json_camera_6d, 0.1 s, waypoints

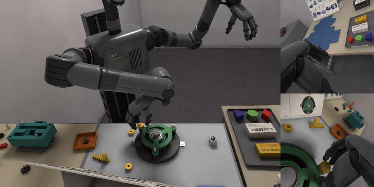R 1 130 827, 13 79 59, -98 20 -5, 36, tips 17 20 123, 26 73 124, 6 73 124, -13 40 66. L 480 -291 957, 12 80 59, -53 -45 72, 96, tips 17 13 122, 29 -106 123, 6 -107 125, -18 -107 121. Base. Camera 663, -12 -80 -58
{"right": {"position": [0.001, 0.130, 0.827], "rotation": [0.163, 0.574, -0.802, -0.978, 0.202, -0.054], "gripper": 0.036, "thumb": [0.017, 0.020, 0.123], "index": [0.026, 0.073, 0.124], "middle": [0.006, 0.073, 0.124], "ring": [-0.013, 0.040, 0.066]}, "left": {"position": [0.480, -0.291, 0.957], "rotation": [-0.839, 0.395, -0.374, -0.531, -0.448, 0.720], "gripper": 0.096, "thumb": [0.017, 0.013, 0.122], "index": [0.029, -0.106, 0.123], "middle": [0.006, -0.107, 0.125], "ring": [-0.018, -0.107, 0.121]}, "base": [0.000, 0.000, 0.000]}

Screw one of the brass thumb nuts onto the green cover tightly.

{"right": {"position": [0.002, 0.130, 0.826], "rotation": [0.847, 0.224, -0.482, -0.517, 0.558, -0.649], "gripper": 0.036, "thumb": [0.017, 0.019, 0.123], "index": [0.026, 0.073, 0.124], "middle": [0.006, 0.073, 0.124], "ring": [-0.013, 0.040, 0.066]}, "left": {"position": [0.479, -0.291, 0.957], "rotation": [-0.839, 0.395, -0.374, -0.531, -0.447, 0.720], "gripper": 0.096, "thumb": [0.017, 0.013, 0.122], "index": [0.029, -0.106, 0.123], "middle": [0.006, -0.107, 0.125], "ring": [-0.018, -0.107, 0.121]}, "base": [0.000, 0.000, 0.000]}
